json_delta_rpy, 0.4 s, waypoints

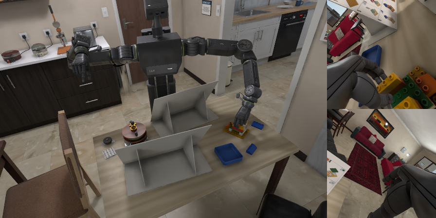R 433 -370 451, 34 0 -94, 94 0 34, 55, tips 13 -7 104, 13 85 105, 5 36 62, -8 33 55, -18 33 50. L 464 388 68, 1 -1 -100, -65 76 -1, 26, tips 12 -20 105, 20 -59 105, 5 -59 105, -9 -34 55, -19 -33 49. Base. Camera 1279 -77 817, -82 4 -57, 11 99 -8

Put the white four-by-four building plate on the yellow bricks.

{"right": {"position": {"x": -0.2, "y": 0.0, "z": 0.0}, "grip": 0.68, "thumb": {"thumb_x": 0.1, "thumb_y": 0.0, "thumb_z": 0.1}, "index": {"index_x": 0.0, "index_y": 0.2, "index_z": 0.2}, "middle": {"middle_x": 0.0, "middle_y": 0.0, "middle_z": 0.1}, "ring": {"ring_x": 0.0, "ring_y": -0.1, "ring_z": -0.6}, "little": {"little_x": 0.1, "little_y": 0.0, "little_z": 0.1}}, "left": {"position": {"x": 0.1, "y": 0.0, "z": 36.3}, "thumb": {"thumb_x": 0.2, "thumb_y": 0.7, "thumb_z": 0.0}, "index": {"index_x": 0.3, "index_y": -0.7, "index_z": 0.0}, "middle": {"middle_x": 0.0, "middle_y": 0.1, "middle_z": 0.0}, "ring": {"ring_x": 0.0, "ring_y": 0.0, "ring_z": 0.7}, "little": {"little_x": 0.1, "little_y": -0.1, "little_z": 0.5}}, "base": {"forward": -0.1, "left": -0.2, "turn_left": 0.0}}
